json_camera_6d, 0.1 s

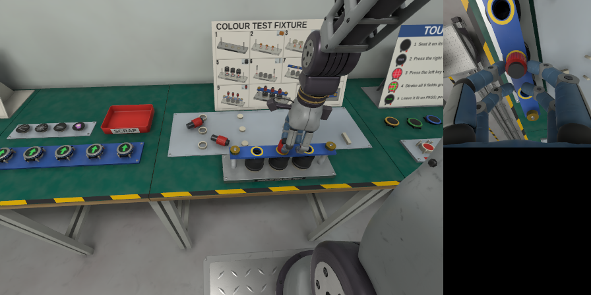R 196 -12 556, 0 63 78, 19 -76 62, 27, tips 19 -22 147, 18 21 147, -18 14 144, -18 -13 144. Base. Head -4 51. Camera 546, 0 -63 -78
{"arm": {"position": [0.196, -0.012, 0.556], "rotation": [-0.981, -0.148, 0.125, 0.193, -0.761, 0.619], "gripper": 0.027, "thumb": [0.019, -0.022, 0.147], "index": [0.018, 0.021, 0.147], "middle": [-0.018, 0.014, 0.144], "ring": [-0.018, -0.013, 0.144]}, "base": [0.000, 0.000, 0.000], "head": [-0.066, 0.887]}

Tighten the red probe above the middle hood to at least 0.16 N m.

{"arm": {"position": [0.192, -0.006, 0.552], "rotation": [-0.781, -0.482, 0.397, 0.625, -0.606, 0.492], "gripper": 0.012, "thumb": [0.019, -0.010, 0.143], "index": [0.018, 0.008, 0.143], "middle": [-0.018, 0.009, 0.143], "ring": [-0.018, -0.007, 0.142]}, "base": [0.000, 0.000, 0.000], "head": [-0.066, 0.887]}
